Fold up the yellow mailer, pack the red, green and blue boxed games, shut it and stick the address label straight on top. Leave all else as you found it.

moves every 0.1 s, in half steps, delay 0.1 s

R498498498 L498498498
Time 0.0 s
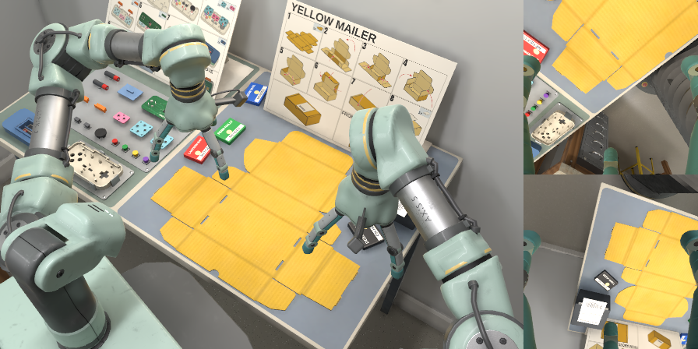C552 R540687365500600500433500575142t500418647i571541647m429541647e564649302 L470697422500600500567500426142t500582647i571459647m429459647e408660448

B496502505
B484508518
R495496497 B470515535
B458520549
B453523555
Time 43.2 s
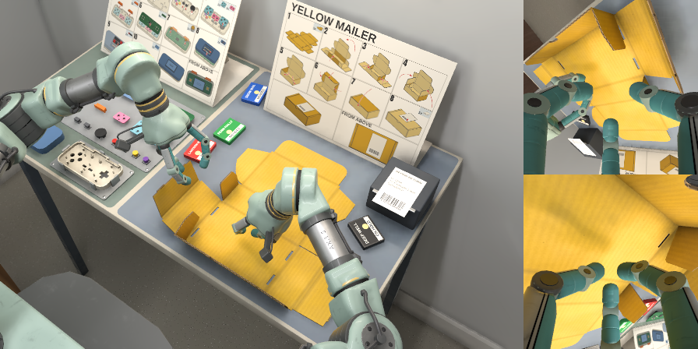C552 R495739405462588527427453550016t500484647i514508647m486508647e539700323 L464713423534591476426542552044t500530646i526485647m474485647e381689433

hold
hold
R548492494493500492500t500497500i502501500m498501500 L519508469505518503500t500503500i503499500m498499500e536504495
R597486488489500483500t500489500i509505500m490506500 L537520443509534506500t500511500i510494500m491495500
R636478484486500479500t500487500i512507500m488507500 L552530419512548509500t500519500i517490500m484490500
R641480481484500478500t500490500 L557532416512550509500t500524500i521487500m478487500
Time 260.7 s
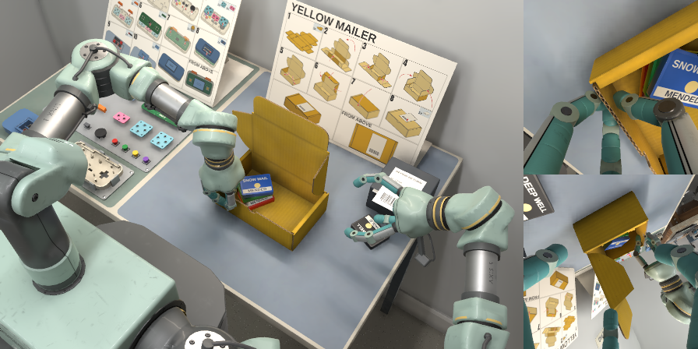C552 R552719400430558543431429484093t500446647i547527646m453527646e570697309 L482742424503600505558494581000t500511646i505498647m495497646e419675456

Rt500499500i497498500m505497500 Lt500503499i502499499m498499499
Rt500503500i495497500 Lt500503499i503498499m497498499
Rt500516498i481489497m518490497 Lt500513500i513493500m488493500
R489498496501498496500t500504500i495497500m506497500 L498496500t500520501i519489500m480488500
R455498474502490482500t500498500i503502500m498501500 L496488499t500523501i523487500m477487500
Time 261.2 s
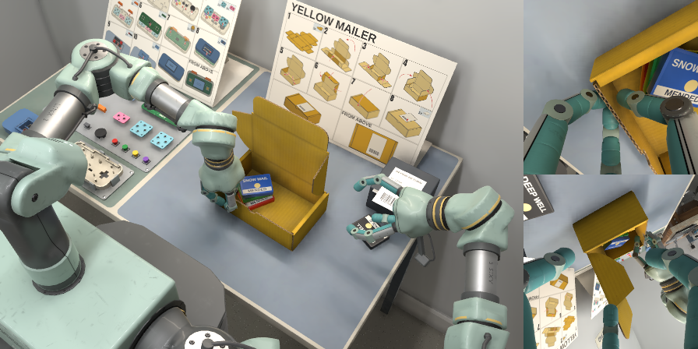C552 R552719400430558543431429484073t500455646i538522646m461522646e570697309 L482742424503600505558494581012t500518646i510494647m490494646e419675456

R415500449502480464500m492505501 L496474499t500514500i516490500m484490500
R386500432502472451500 L495452497t500505500
R375500434503470447500 L495436497
R370502460503470447500 L495426497
R365506491503470447500 L488426499498498500500
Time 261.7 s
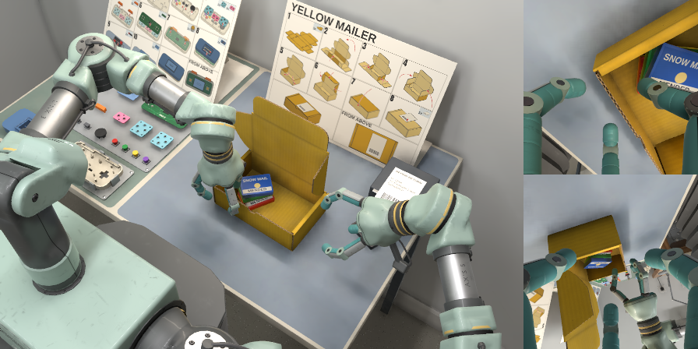C552 R535720390442574535419449472077t500453646i540523646m460524646e570694301 L481736424504600505558494581059t500539646i532481647m468481646e418671456

R361508519503468447500 L455432517486484491500
R361510535503468449500 L418440540471468482500
R367514555503470449500 L399452568463458474500
R374518571503470447500 L407462590461454471500
R388524584503470447500 L429474610461454473500
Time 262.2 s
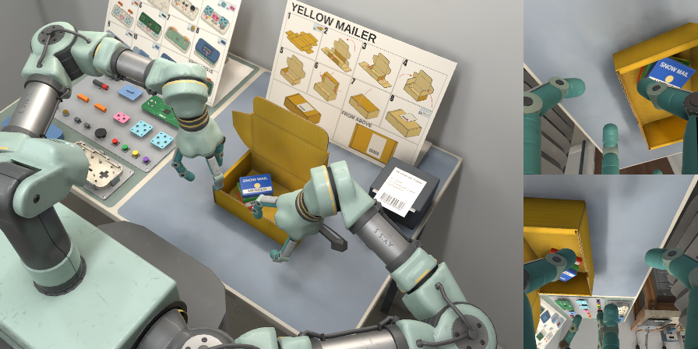C552 R507723393468591526414484451078t500453646i541523646m459524646e569688328 L471721429513599493545501590060t500538647i533481647m468481646e398669460

R397528590503470447500 L451482622459454473500
R402530595503472447500 L474490627459454473500
R400530595505470448500 L496494624461454473500
R399530597505470448500 L531498613461454473500
R405530590504472452500 L563502604461454473500
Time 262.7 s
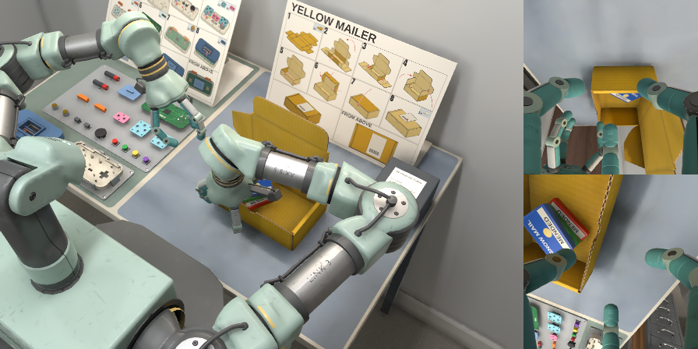C552 R484730414502597524428518433078t500453646i541523646m459524646e546675371 L461718456540587472513525596060t500538647i533481647m468481646e370680458

R436520560503480466500 L587508599461452471500
R470508526 L596510594463452474500
L599510593463452474500
L596508586465456474500
L565506559476468480500
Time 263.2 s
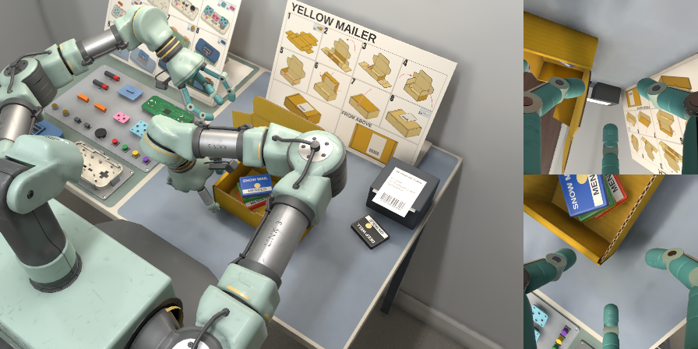C552 R471734427521594527444534425078t500453646i541523646m459524646e524669386 L479719479567566467488553584060t500538647i533481647m468481646e381691460

L531502527488484489500
hold
hold
hold
hold
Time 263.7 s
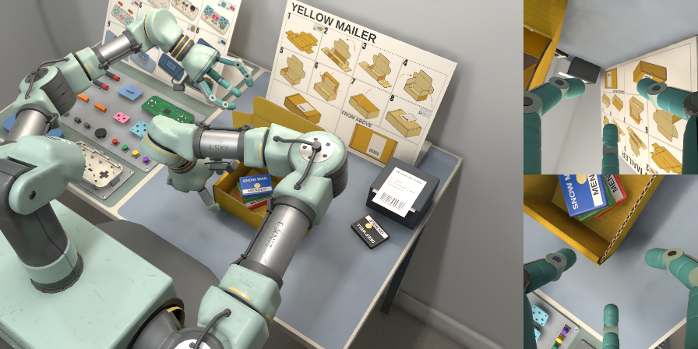C552 R471734427521594527444534425078t500453646i541523646m459524646e524669386 L487720487577556470483564575060t500538647i533481647m468481646e388695460

hold
L503496495
R503498497 L504496493
R505498495 L504496493
hold
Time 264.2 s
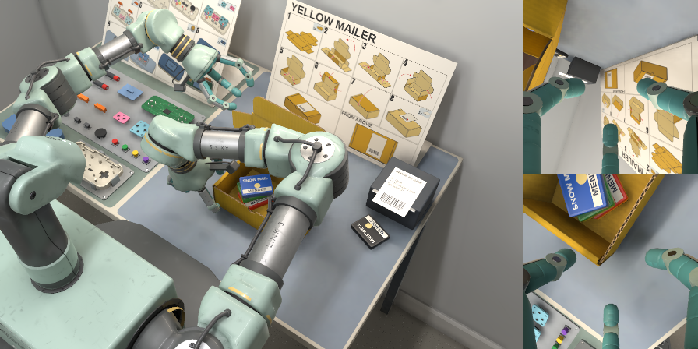C552 R472734427521594527444534425078t500453646i541523646m459524646e524669386 L488720487577557470482563575060t500538647i533481647m468481646e388695460

hold
hold
hold
R500508502500504500500
R499520506500506500500 L501496496
R499528506500506500500
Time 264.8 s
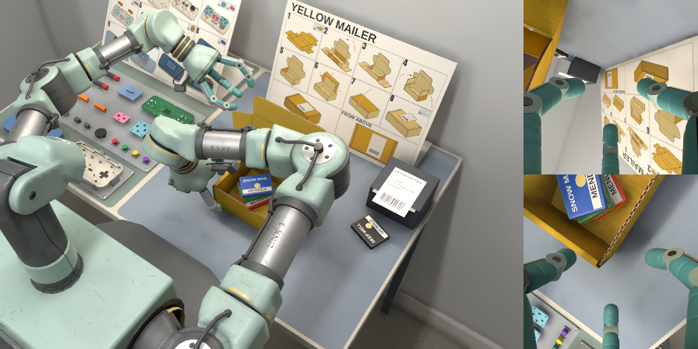C552 R472734427521594527444534425078t500453646i541523646m459524646e525669386 L488720487577557470483563575060t500538647i533481647m468481646e388695460

R500530502
R500528498
R501526496
R502528498
R504526499
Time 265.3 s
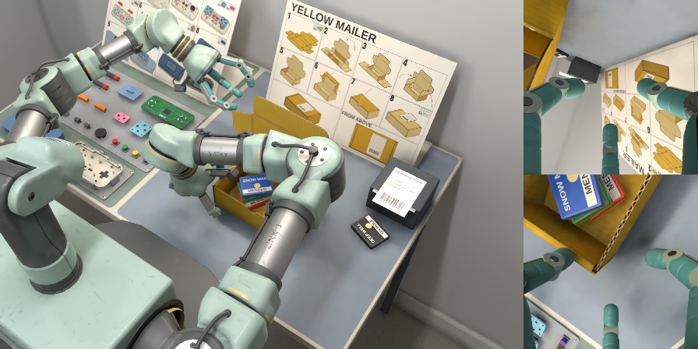C552 R472739427522593528442536427080t500450646i541523646m459524646e524673387 L488719486577557470483563576060t500538647i533481647m468481646e389695460

R504514501t500504501
R506498501t500505502
R506484501t500506502
R506470499490500506500
R512468490475500519500t500503501
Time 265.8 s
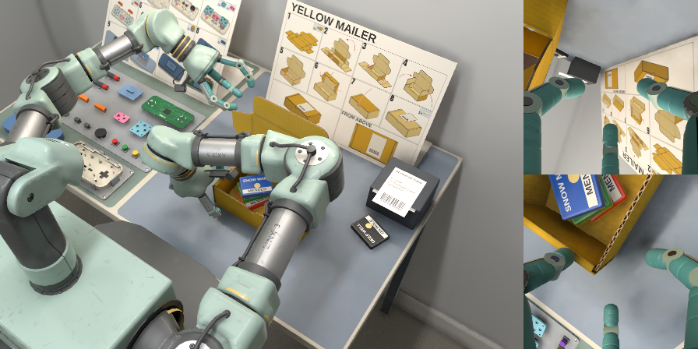C552 R472739428523593529442537427078t500453647i541523646m459524646e523672387 L488720487577557470483563575060t500538647i533481647m468481646e389695460

R520468482460500532500t500501500
R529472478448500544500t500498499
R529482480446500543500
R521512486463500531500
R508548491480500516500t500499500
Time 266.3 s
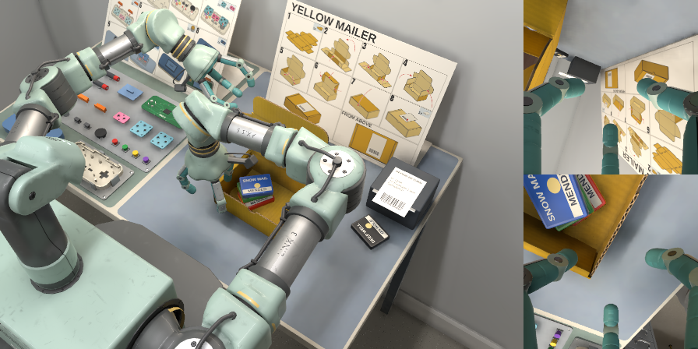C552 R476733424501600500438501422078t500454647i541523646m459524646e532674382 L488719486577557470482563575060t500538647i533481647m468481646e389695460

R501566494
R499566496500500500500 L501496494
R499552496 L518496483500502500500
R501540496 L537496473
R500530498 L550496466502504500500
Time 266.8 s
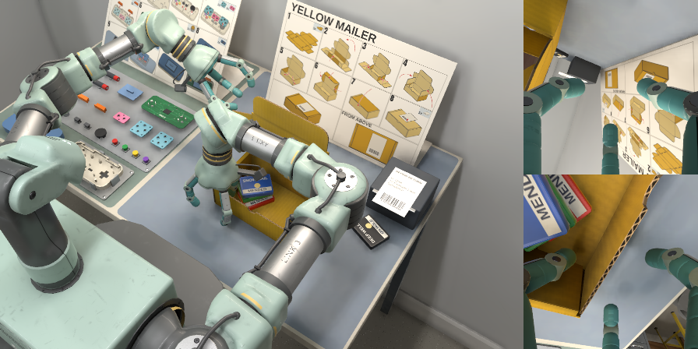C552 R477746423494599491438489422078t500453647i541523646m459524646e533684382 L489719486577557470483563575060t500538647i533481647m468481646e389695460

R502524498 L549496464502504500500
R500518498 L526496463
R499520496 L503498460500502500500
Rt500497501 L484500462
L477500462
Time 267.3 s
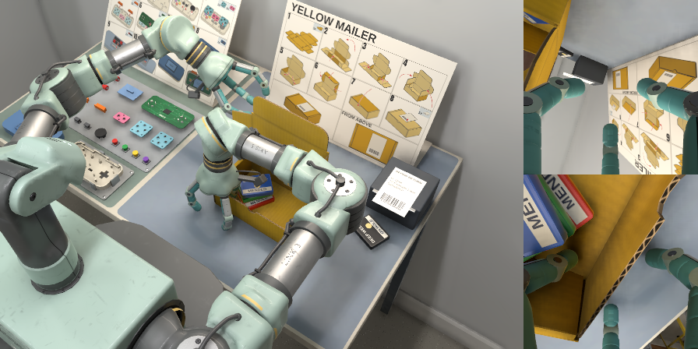C552 R477749424495600494438492422077t500455646i541523646m459524646e533686382 L496719478576557469484563576060t500538647i533481647m468481646e393696459

Rt500496501 L475500464
Rt500496502 L475500462
Rt500495502 L481498457498502500500i501499500
L487496454498504500500i502499500
Rt500494502 L495496450496506501500
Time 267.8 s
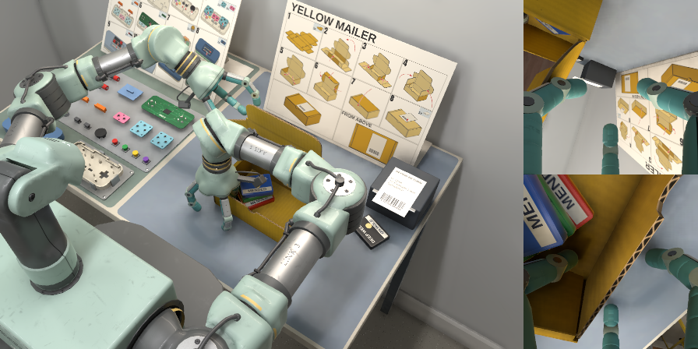C552 R477750424496600495437493422077t500455646i541523646m459524646e533686382 L491720470576557468485563576058t500538647i531483647m468481646e384698459

Rt500494502 L501494449495508503500i503497500
Rt500493502 L511490449493510505500
L520486453493512505500i503496500
Rt500493502 L520488465
Rt500493502 Li503493501
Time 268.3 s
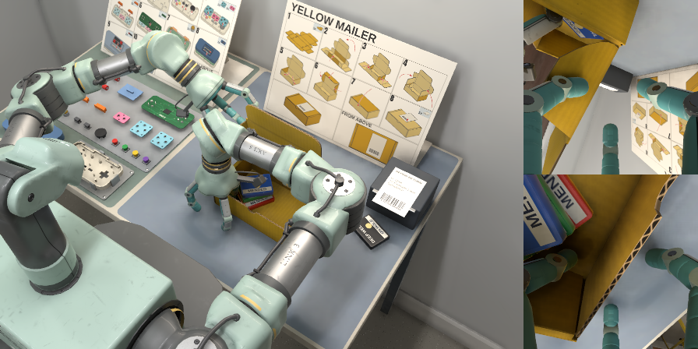C552 R477750424496600495437493422077t500454646i541523646m459524646e533686382 L491718460573557462488565575058t500538647i532485646m468481646e384698459

Rt500492502 Li504491502
Li504491502
Rt500491502 Li503492501
Li502493501
hold
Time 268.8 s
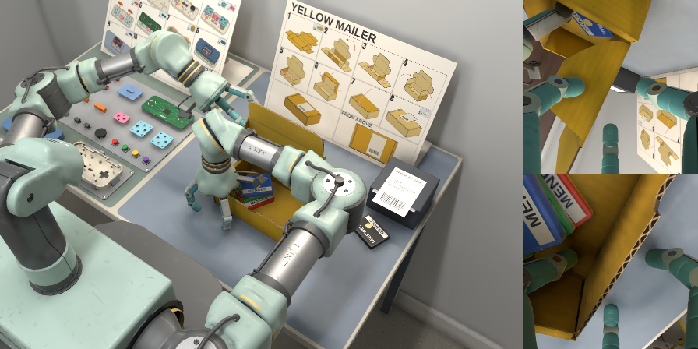C552 R477749423496600495437494422077t500454647i541523646m459524646e533686382 L493718458571557460489566574061t500538647i534481646m468481646e386698459

Rt500491501
Li501497501
hold
Rt500490501 L511492488498502502500i500498500
L524486473495506503500i500499500
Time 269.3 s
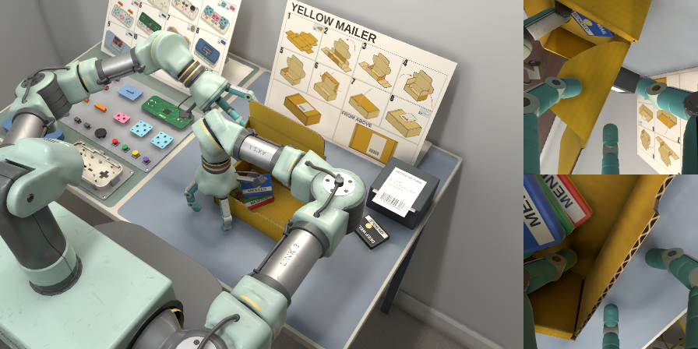C552 R477749423496600495437494422078t500453647i541523646m459524646e533686382 L493718458571557460489566574062t500538647i534478647m468481646e386698459

L540480466495510503500i500499500
L549480472493510505500i499500500
L540486484495508503500
hold
Li498500500
